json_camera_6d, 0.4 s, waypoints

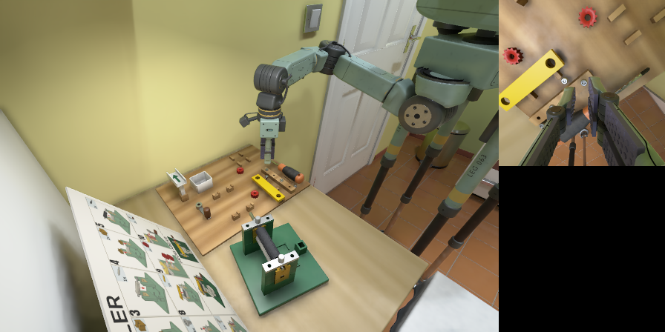R 58 -30 764, 1 79 61, 3 -61 79, 16. Base. Camera 532, -1 -78 -62
{"arm": {"position": [0.058, -0.030, 0.764], "rotation": [-0.999, -0.013, 0.034, 0.035, -0.615, 0.788], "gripper": 0.016}, "base": [0.000, 0.000, 0.000]}

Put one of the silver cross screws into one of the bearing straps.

{"arm": {"position": [0.059, 0.000, 0.791], "rotation": [-0.999, -0.011, 0.033, 0.033, -0.618, 0.785], "gripper": 0.015}, "base": [0.000, 0.000, 0.000]}
